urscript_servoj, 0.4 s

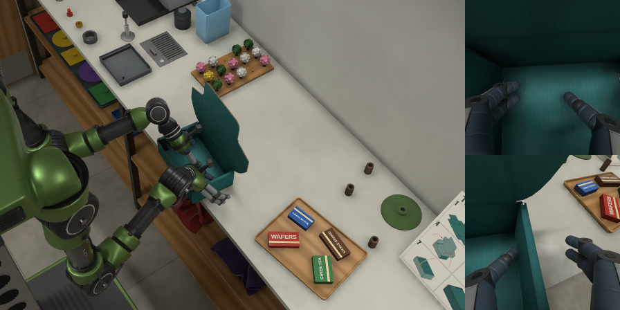R joints -14 -4 110 12 -61 98, 577 -146 43, 62 -34 -71, -27 -94 22, 71, tips 0 -44 146, 12 44 147, -12 44 146. L joints -15 12 93 37 -81 83, 601 27 21, 44 -5 -89, -23 -97 -6, 67, tips 0 42 144, 12 -43 147, -12 -42 145. Torso joints 590. Base. Camera -76 -942 1679, 38 44 -81, 80 -60 5
servoj([-0.2415, -0.0703, 1.9258, 0.2059, -1.0583, 1.7060]) # right
rq_move(111) # right
set_thumb([0.000, -0.044, 0.146]) # right
set_index([0.012, 0.044, 0.147]) # right
set_middle([-0.012, 0.044, 0.146]) # right
servoj([-0.2540, 0.2033, 1.6280, 0.6480, -1.4150, 1.4463]) # left
rq_move(119) # left
set_thumb([0.000, 0.042, 0.144]) # left
set_index([0.012, -0.043, 0.147]) # left
set_middle([-0.012, -0.042, 0.145]) # left
set_torso([0.590])
set_base([0.000, 0.000, 0.0000])

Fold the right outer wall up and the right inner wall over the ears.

servoj([-0.2666, -0.1010, 1.9550, 0.0531, -1.0018, 1.7761]) # right
rq_move(132) # right
set_thumb([0.000, -0.031, 0.144]) # right
servoj([-0.2504, 0.1991, 1.5865, 0.6485, -1.3907, 1.4255]) # left
rq_move(112) # left
set_thumb([0.000, 0.044, 0.145]) # left
set_middle([-0.012, -0.043, 0.147]) # left
set_base([0.000, 0.000, 0.0001])
